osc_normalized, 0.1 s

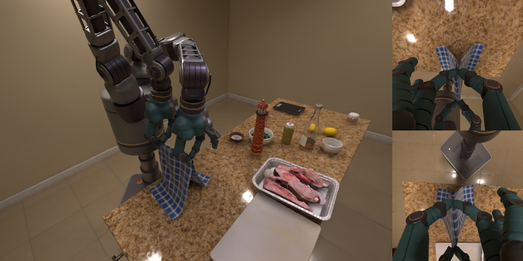R 272 -419 1173, -14 14 -98, 66 75 1, 0, tips 0 -29 231, 37 124 232, 0 -3 231, -37 125 232. L 402 -548 1175, -12 13 -98, -66 -75 -2, 0, tips 0 17 232, 37 -125 232, 0 -10 235, -37 -124 232. Camera 466 -1155 1679, -4 84 -53, 100 1 -6

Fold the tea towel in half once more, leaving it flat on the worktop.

[-0.009, 0.004, 0.119, 0.016, 0.005, 0.033, 1.00, 0.000, 0.000, 0.000, 0.000, 0.000, 0.000, 0.000, 0.000, 0.000, 0.000, 0.000, 0.000, 0.005, 0.024, 0.123, 0.014, 0.005, 0.028, 1.00, 0.000, 0.000, 0.000, 0.000, 0.000, 0.000, 0.000, 0.000, 0.000, 0.000, 0.000, 0.000]
